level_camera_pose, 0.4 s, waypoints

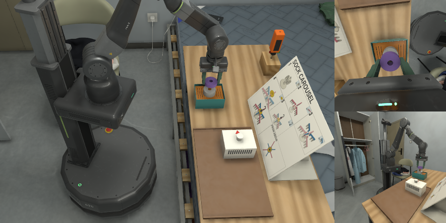R 195 992 1038, 0 100 0, -100 0 -3, 54. Base. Camera 1448, 0 76 66, 100 0 0
R549748509500600500400500497054 B500500500

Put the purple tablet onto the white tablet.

R549753509500600500400500497049
